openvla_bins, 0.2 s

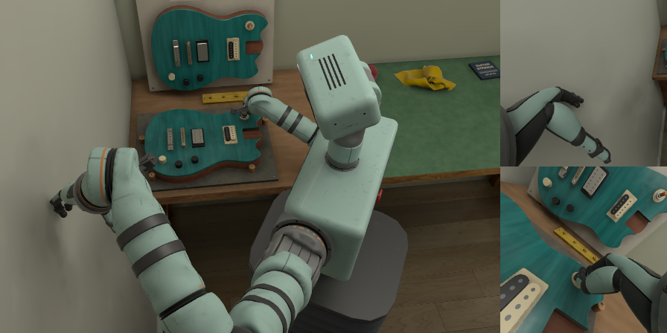R -15 -170 1675, -15 62 77, -7 -78 62, 0, tips 29 55 85, 17 35 53, 4 34 53. L -270 87 810, -2 64 77, 92 31 -24, 81, tips 13 10 103, 18 -89 104, 4 -90 105. Base. Camera 1223, 2 -65 -76

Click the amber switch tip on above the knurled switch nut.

128 123 122 128 126 129 0 128 128 128 128 128 128 128 128 128 128 128 128 128 128 128 255 128 128 128 128 128 128 128 128 128 128 128 128
